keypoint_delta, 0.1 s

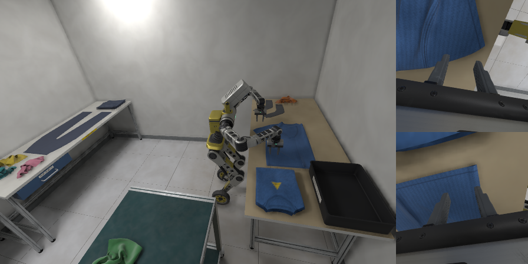R 472 991 1131, 0 100 0, -97 0 26, 46. L 507 990 1646, 0 100 0, -96 0 26, 46. Base. Camera 1913, -7 54 84, 99 13 0

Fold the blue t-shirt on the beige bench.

R501501500500499500500499500 L501501500500499499500499499 B476500500
